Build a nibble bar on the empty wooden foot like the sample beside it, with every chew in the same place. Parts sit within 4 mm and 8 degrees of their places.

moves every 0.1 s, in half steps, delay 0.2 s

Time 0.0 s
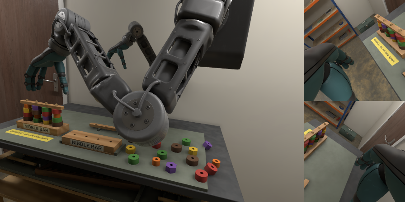C513 R450509494500600501403500526096t515488623i521606624m504606625r487607622e526522530 L417527392500600500597500474096t515512623i521394624m504394625r487393622e497528335

hold
R500494500 L500494500
R500480500e500482500 L500480500e500482500
R500464500e500464500 L500464500e500464500
R498452501e500454500 L500452500e500454500
R500454500e498454501 L500454500e498456501
R500458500e502458499 L500460500e502458499
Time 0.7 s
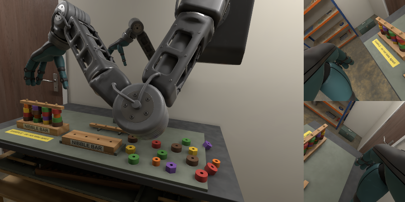C513 R450504494500600501403499526096t515488623i521606624m504606625r487607622e525518530 L417522392500600500597500474096t515512623i521394624m504394625r487393622e497524335

R500474500e506468500 L500474500e506468498
hold
L500500500
hold
hold
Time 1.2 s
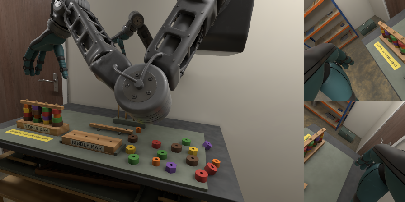C513 R450497494500600501403500526096t515488623i521606624m504606625r487607622e526509530 L417515392500600500597500474096t515512623i521394624m504394625r487393622e497515335

hold
B496500500
B485500500
B471500500
B463500499
B466500499
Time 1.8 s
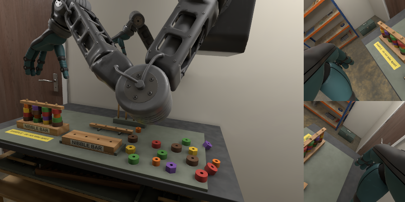C513 R451496493499600501403499526096t515488623i521606624m504606625r487607622e528509530 L419514392500600500597500474096t515512623i521394624m504394625r487393622e499516334

B480500500
hold
hold
hold
hold
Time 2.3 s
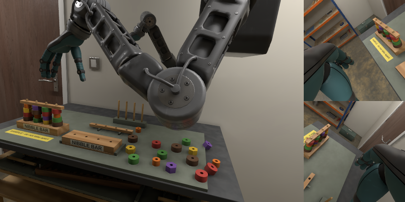C513 R465497490500600501403500526096t515488623i521606624m504606625r487607622e541509526 L432515388500600500597500474096t515512623i521394624m504394625r487393622e512516331

hold
hold
hold
Li501500500r500513502
Li502500500m501500500r501546492
Li502500500m502500500r502560468
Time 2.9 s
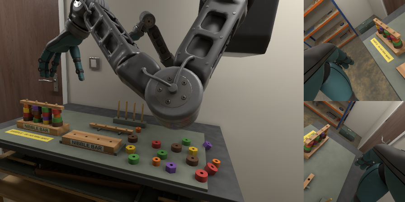C513 R464497490500600501403500526096t515488623i521606624m504606625r487607622e540509526 L431515388500600500597500474096t515512623i521394624m504394625r487394622e511516331

Lr502547450
Lr502520459
Lr501504480
Lr500501493
Lt500498501i500503501m500502500r500499495
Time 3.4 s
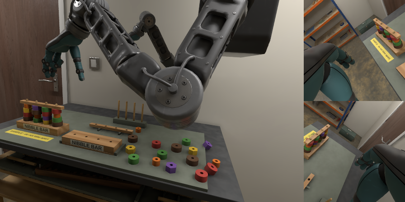C513 R464497490500600501403500526096t515488623i521606624m504606625r487607622e540509526 L431515388500600500597500474096t515512623i523394624m506394625r490461573e511516331

L503504514500504500500t500488501i500515501m500512500
L506510534501510502500t500489501
L513520562503516503500t500487500i501511500m500512500
L517526584504522505500t500488500i501510500m500512500
L520532599506526504500t500487500i500511500m500512500
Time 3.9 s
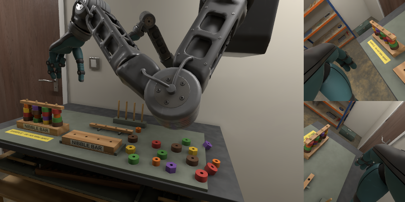C513 R464497490500600501403500526096t515488623i521606624m504606625r487607622e540509526 L432516393499600500595501470079t515501624i523409626m506405625r490460566e511516332

L520532604506530504500t500486500i500511500m500512500
L523534607506530504500t500489500i500512500m500512500
L521534607504530505500t500490500i500507500m500512500
L523534607504530505500t500493500i500506500m501505500
L521532607507530506500t500498500m501504500
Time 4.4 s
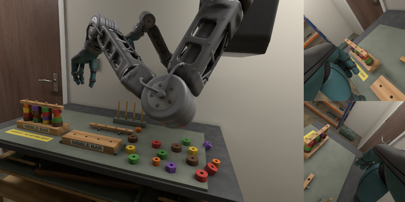C513 R464497490500600501403500526096t515488623i521606624m504606625r487607622e540509526 L437525419496600505585506447041t515482624i524426626m506425625r490460566e510519341

L521534607506528504500i500501500m500501500
L521534607506528504500t500495499i499504499m500505499r500500499
L521532606506530504500t500499500i500502500m500501500r500500499
L522534605506530504500t500493499i500504499m500504499r500500499
L521534606507530506500t500501500i500499500m500499500r500500501
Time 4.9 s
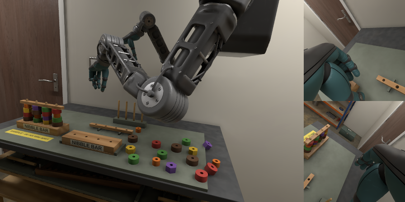C513 R464497490500600501403500526096t515488623i521606624m504606625r487607622e540509526 L442533448494599510568511427029t515476624i523432625m506432625r490460566e508522353

L521534607507530506500i500498500r500500501e467484542
L523534607506530504500e449470534
L520532604506528504500e452468544
L519532602506528504500
L518532598506528504500
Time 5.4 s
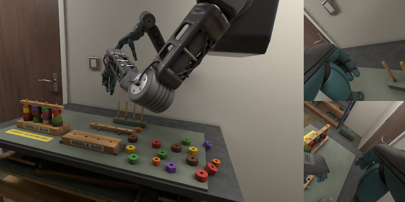C513 R464497490500600501403499526096t515488623i521606624m504606625r487607622e540509526 L448542476494598516545518412030t515476624i524431625m507431625r490460566e501518366

L516526582504522505500
L513520562503516503500
L507512536503510501500
L501504515
hold
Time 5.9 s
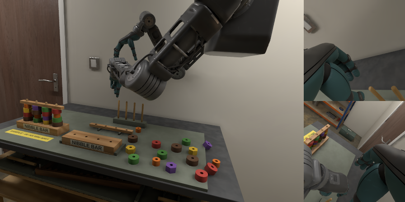C513 R464497490500600501403500526096t515488623i521606624m504606625r487607622e540509526 L452549497494598521526522406030t515476624i524431625m507431625r490460566e496513381

hold
L506518500
L513540501t500496500i500504500m500504500
L515572501
L509590501i500505500m500504500
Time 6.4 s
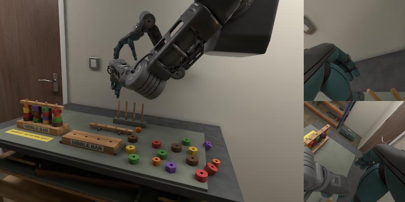C513 R464497490500600501403500526096t515488623i521606624m504606625r487607622e540509526 L453552498494598521526522406030t515476624i524431625m507431625r490460566e496513383

L504598499t500497500m500503500
L503588501i500501500m500501500r500500499
L500564500t500497500i500504500m500504500r501500500e497494514
L500542500t500497500i500505500m500504500r501500500e487490505
L497518499t500497500i500505500m500505500r500500501
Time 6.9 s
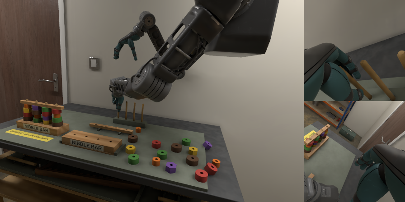C513 R464497490500600501403500526096t515488623i521606624m504606625r487607622e540509526 L455574499494598521526522406019t515471624i524436625m506436625r490460566e501515386

L500506500t500497500i500505500m500505500r499500500
Lt500497500i500505500m500505500
Lt500497500i500505500m500505500
Lt499497500i500506500m500505500
L500488500t499501500i500504500m500503500
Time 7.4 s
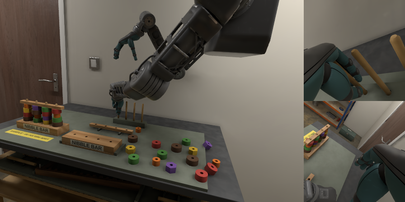C513 R464497490500600501403500526096t515488623i521606624m504606625r487607622e540509526 L454578499494597522526522406007t516466624i524444626m507444625r490460566e499514387

L500470500t500497499i499502499m500501499r500500499
L499452496t501491497i499502498m499502498r500500497
L496440495t501492498i499501499
L489440483t501494499m500502499r500500497
L480446469i499503499r500500497
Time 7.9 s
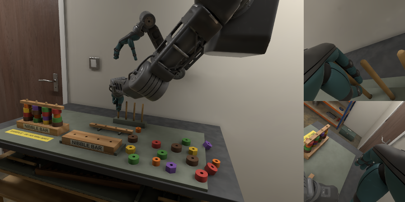C513 R464497490500600501403500526096t515488623i521606624m504606625r487607622e540509526 L454571498494597522526522406002t515464624i524447625m506447625r490460564e498514385

L469466446t500496499
L456484429r500499497
L449498415
L445502412
L445506410
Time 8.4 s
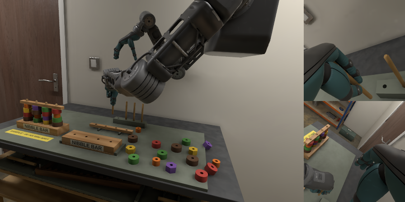C513 R464497490500600500403500526096t515488623i521606624m504606625r487607622e540509526 L447561485494597521526522406002t515464624i523447625m506447625r490459560e494513374

L445506410
L445506410
L445506410
L445506410
L449506415
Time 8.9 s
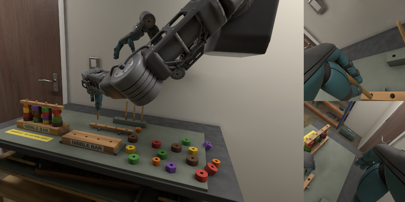C513 R464497490500600500403500526096t515488623i521606624m504606625r487607622e540509526 L433562462494597522525523406002t515464624i523447625m506447625r490459559e491511357

L457504431
L468504448
L482502470
hold
hold
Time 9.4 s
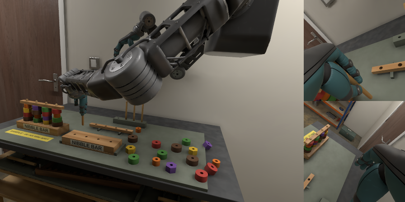C513 R464497490500600500403500526096t515488623i521606624m504606625r487607622e540509526 L422563443494597522525523406002t515464624i523447625m506447625r490459559e490508347

hold
hold
L492500478497500499500
L485500454495500498500
L481502443492500497500
L486508452
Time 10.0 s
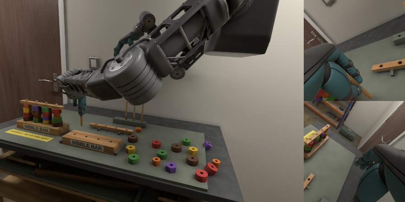C513 R464497490500600501403500526096t515488623i521606624m504606625r487607622e540509526 L421563442494598521525522406002t515464624i523447625m506447625r490459559e490507346

L490514467497500497500
L496520482
L499520496
L500520500
L500516500501500502500
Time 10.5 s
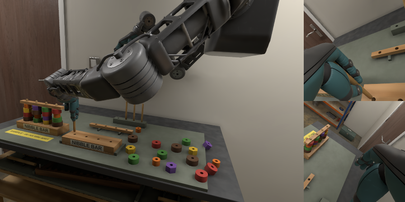C513 R464497490500600501403500526096t515488623i521606624m504606625r487607622e540509526 L418566431497598517526517405002t515464624i523447625m506447625r490459559e490506343

L500514500505500502500
L502514499510500503500
L504516499511500502500e509508496
L506522498t500494498m500501500r500499499
L507530495503500501500t500492497
